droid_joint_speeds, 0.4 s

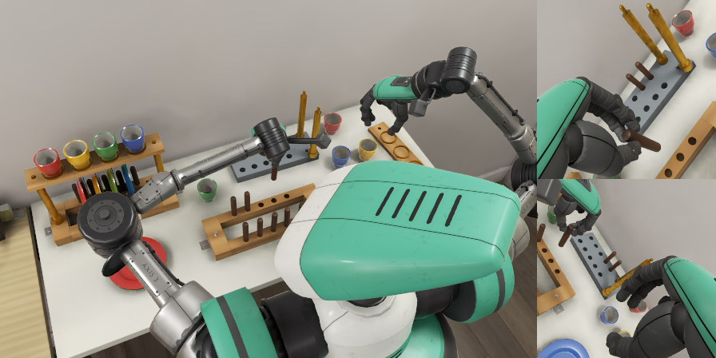R joints 70 71 -16 127 96 -99 23, 379 -239 1165, 1 0 -100, 88 48 0, 36, tips 15 22 124, 24 72 125, 7 72 125, -10 40 66, -22 39 59. L joints 108 28 -88 112 67 -76 64, 473 -42 1030, 2 1 -100, -92 39 -1, 5, tips 15 -36 124, 24 -58 125, 6 -55 125, -10 -43 56, -22 -42 51. Torso joints 237. Base. Camera -208 277 1946, 55 -25 -80, -39 -92 2

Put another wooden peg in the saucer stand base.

[0.01, -0.01, -0.01, 0.00, 0.00, -0.01, 0.01, 0.63, 0.000, 0.000, 0.000, 0.000, 0.000, 0.000, 0.000, 0.000, 0.000, 0.000, 0.000, 0.000, 0.000, 0.000, 0.000, -0.10, 0.16, -0.06, 0.11, -0.06, 0.14, -0.11, 1.00, 0.000, 0.000, 0.000, 0.000, 0.000, 0.000, 0.000, 0.000, 0.000, 0.000, 0.000, 0.000, 0.000, 0.000, 0.000, 0.000, 0.000, 0.000, 0.000]
